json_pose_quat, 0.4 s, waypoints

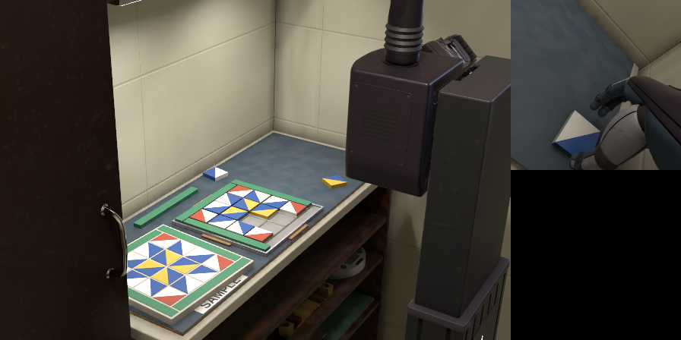R 369 -575 46, 1 0 -100, 100 5 1, 55, tips 13 5 105, 20 73 106, 5 73 106, -8 34 56, -18 33 50. Base. Camera -461 1261 933, 49 -76 -43, -84 -55 1
{"arm": {"position": [0.369, -0.575, 0.046], "rotation": [0.002, 0.690, 0.724, 0.005], "gripper": 0.055, "thumb": [0.013, 0.005, 0.105], "index": [0.020, 0.073, 0.106], "middle": [0.005, 0.073, 0.106], "ring": [-0.008, 0.034, 0.056], "little": [-0.018, 0.033, 0.050]}, "base": [0.000, 0.000, 0.000]}

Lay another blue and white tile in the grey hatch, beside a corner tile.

{"arm": {"position": [0.370, -0.577, 0.022], "rotation": [0.005, 0.695, 0.719, 0.005], "thumb": [0.012, 0.005, 0.105], "index": [0.020, 0.072, 0.106], "ring": [-0.008, 0.034, 0.055], "little": [-0.017, 0.033, 0.050]}}
